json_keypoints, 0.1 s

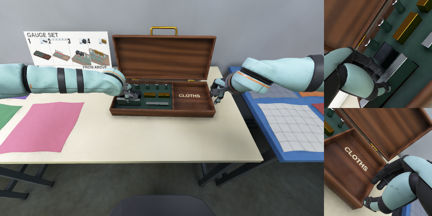R 487 -204 160, 0 0 -100, 100 0 0, 24, tips 12 21 104, 18 58 105, 3 58 105. L 568 161 66, -2 10 -100, -100 8 3, 8, tips 15 -29 105, 19 -50 105, 5 -49 105. Base. Head 0 43. Camera 145 0 518, 63 0 -77, 0 -100 0
{"right": {"points": [486.6, -204.2, 280.0, 465.0, -203.9, 159.9, 509.1, -203.8, 160.0], "thumb": [12.2, 20.9, 104.4], "index": [18.1, 57.5, 105.3], "middle": [3.2, 57.6, 105.1]}, "left": {"points": [570.8, 149.9, 185.9, 554.1, 162.6, 66.9, 581.7, 160.3, 66.0], "thumb": [15.5, -29.1, 104.7], "index": [19.3, -49.6, 104.7], "middle": [5.2, -49.3, 105.4]}, "base": [0.0, 0.0, 0.000], "head": [-0.001, 0.751]}

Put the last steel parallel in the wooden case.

{"right": {"points": [486.4, -204.4, 280.0, 464.8, -204.1, 160.0, 508.9, -203.9, 160.1], "index": [18.2, 57.5, 105.3], "middle": [3.2, 57.4, 105.0]}, "left": {"points": [570.8, 149.6, 185.7, 558.0, 162.1, 66.7, 577.9, 160.4, 66.0], "thumb": [18.5, -62.1, 87.7], "index": [16.3, -29.6, 95.7], "middle": [4.2, -37.0, 99.1]}, "base": [0.0, 0.1, 0.000]}
